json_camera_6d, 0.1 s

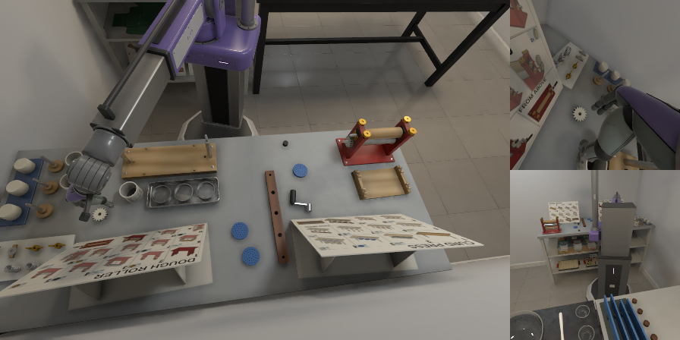R -470 103 715, 5 44 90, -100 -5 8, 57, tips 15 12 122, 23 84 123, 6 84 123, -9 31 78, -18 32 70. Base. Camera 1705, 7 -43 -90
{"arm": {"position": [-0.470, 0.103, 0.715], "rotation": [-0.085, 0.897, -0.433, -0.995, -0.054, 0.084], "gripper": 0.057, "thumb": [0.015, 0.012, 0.122], "index": [0.023, 0.084, 0.123], "middle": [0.006, 0.084, 0.123], "ring": [-0.009, 0.031, 0.078], "little": [-0.018, 0.032, 0.070]}, "base": [0.000, 0.000, 0.000]}

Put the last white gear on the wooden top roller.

{"arm": {"position": [-0.515, 0.109, 0.739], "rotation": [-0.185, 0.881, -0.436, -0.982, -0.187, 0.040], "gripper": 0.057, "thumb": [0.015, 0.012, 0.121], "index": [0.023, 0.083, 0.123], "middle": [0.006, 0.084, 0.123], "ring": [-0.009, 0.031, 0.078], "little": [-0.018, 0.033, 0.070]}, "base": [0.000, 0.000, 0.000]}
